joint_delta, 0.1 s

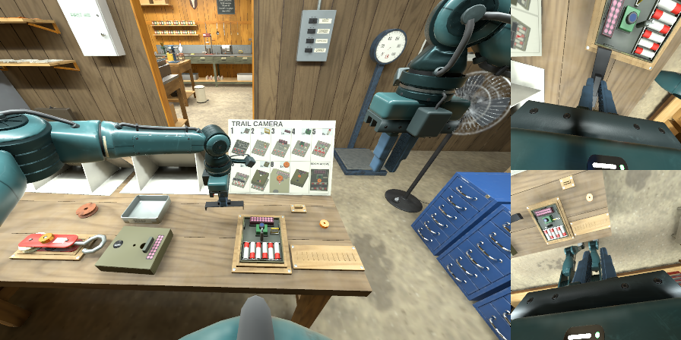R joints 117 55 -88 109 -67 106 -120, 389 -239 1204, 0 1 -100, -3 -100 -1, 17. L joints 99 25 -109 88 98 -75 -27, 501 97 986, 2 0 -100, -100 -4 -2, 11. Torso joints 456. Base. Head 0 37. Camera 116 0 1398, 80 0 -61, 0 -100 0

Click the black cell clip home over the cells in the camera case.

L511462497552503509570489 B500500500 E501500
